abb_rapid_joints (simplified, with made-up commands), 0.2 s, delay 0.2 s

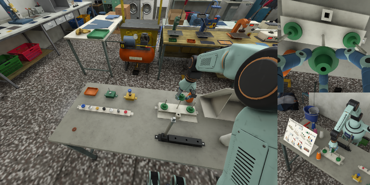R joints 0 24 91 0 55 -70, 514 6 955, 1 1 -100, 34 94 1, 48, tips 0 -32 146, 27 16 146, -28 16 146. Torso joints 239. Base. Camera 51 222 1483, 65 10 -76, 15 -99 0
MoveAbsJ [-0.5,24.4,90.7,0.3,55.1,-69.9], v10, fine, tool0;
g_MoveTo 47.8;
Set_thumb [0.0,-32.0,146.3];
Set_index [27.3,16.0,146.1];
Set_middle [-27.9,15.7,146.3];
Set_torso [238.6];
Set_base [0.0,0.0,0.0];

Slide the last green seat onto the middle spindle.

MoveAbsJ [-0.2,24.3,94.3,0.3,52.5,-70.1], v80, fine, tool0;
g_MoveTo 33.1;
Set_thumb [0.0,-21.5,143.1];
Set_index [13.7,9.6,141.2];
Set_middle [-13.6,7.5,141.0];
Set_base [0.0,-0.2,0.0];
